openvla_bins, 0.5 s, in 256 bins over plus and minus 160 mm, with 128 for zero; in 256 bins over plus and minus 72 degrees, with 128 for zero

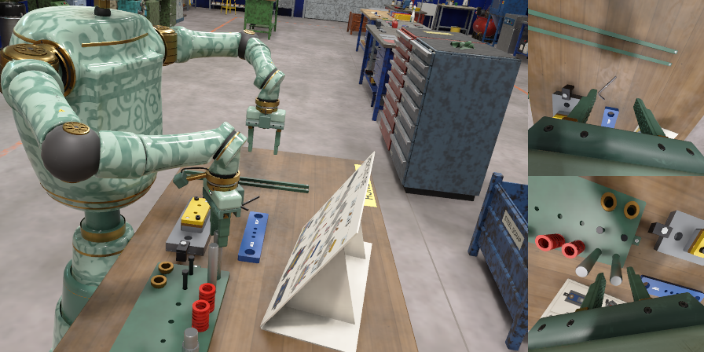R -98 128 994, -10 91 41, -41 -41 82, 38. L -3 -82 1381, -8 91 40, 99 12 -6, 66. Base. Camera 663, 9 -91 -42

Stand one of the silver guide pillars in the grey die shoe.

127 137 132 128 128 128 89 128 128 128 128 128 128 152 128 128 128
